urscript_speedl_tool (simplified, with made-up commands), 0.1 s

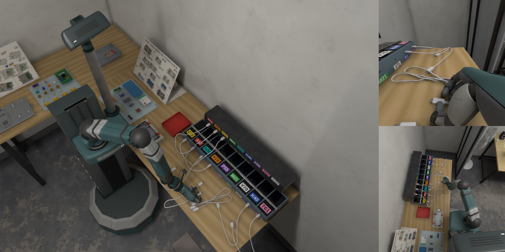R 7 1701 697, 62 73 29, 37 5 -93, 6, tips 18 31 105, 18 62 107, 6 43 72. Base. Camera 1703, -2 82 57, 100 3 0

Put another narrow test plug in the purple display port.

speedl(in_tool([-0.009, 0.003, 0.012, 0.00, 0.00, 0.00]), a=5)
rq_move(238)
set_thumb([-0.005, -0.031, 0.016])
set_index([-0.007, 0.036, 0.016])
set_middle([0.000, -0.001, 0.020])
set_base([0.000, 0.000, 0.00])
